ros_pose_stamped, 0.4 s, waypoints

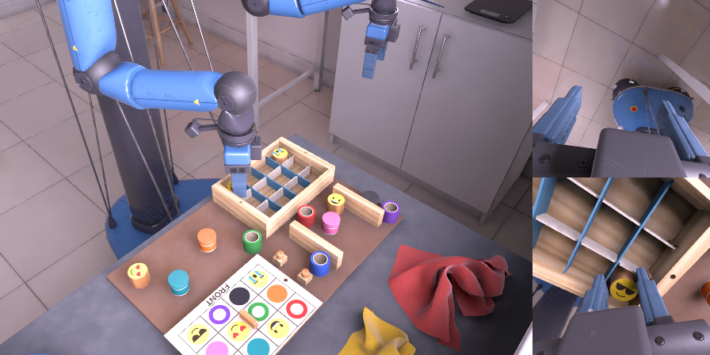R 350 -216 810, 0 0 -100, 44 -90 0, 38. L 481 300 855, 0 0 -100, 0 -100 0, 94. Base. Camera 702 -821 1490, -31 65 -69, 90 43 0
right_pose: {position: {x: 0.3502, y: -0.2162, z: 0.8100}, orientation: {x: 0.974, y: 0.225, z: -0.002, w: 0.000}}
right_gripper: {position: 0.0377}
left_pose: {position: {x: 0.4806, y: 0.3003, z: 0.8551}, orientation: {x: 1.000, y: 0.000, z: 0.000, w: 0.000}}
left_gripper: {position: 0.0940}
base: {forward: 0.0000, left: 0.0000, turn_left: 0.000}

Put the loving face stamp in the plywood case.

right_pose: {position: {x: 0.3433, y: -0.2454, z: 0.8383}, orientation: {x: 0.974, y: 0.225, z: -0.001, w: 0.000}}
right_gripper: {position: 0.0436}
base: {forward: 0.0000, left: -0.0001, turn_left: 0.000}
